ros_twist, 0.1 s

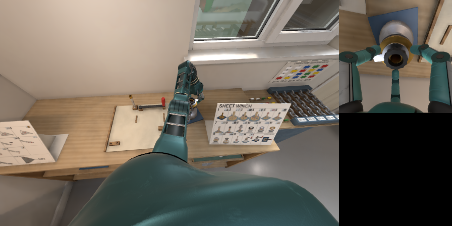R 531 -342 172, 0 -1 -100, 64 76 -1, 69, tips 0 -43 152, 37 22 153, -37 21 152. Base. Camera 97 -24 768, 53 -19 -83, -33 -94 0

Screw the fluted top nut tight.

twist: {linear: {x: -0.041, y: 0.121, z: 0.010}, angular: {x: 0.08, y: -0.03, z: 0.26}}
gripper: {position: 0.070}
thumb: {thumb_x: 0.000, thumb_y: 0.000, thumb_z: 0.000}
index: {index_x: 0.000, index_y: 0.000, index_z: 0.000}
middle: {middle_x: 0.000, middle_y: 0.000, middle_z: 0.000}
cmd_vel: {linear: {x: 0.000, y: 0.000}, angular: {z: 0.00}}
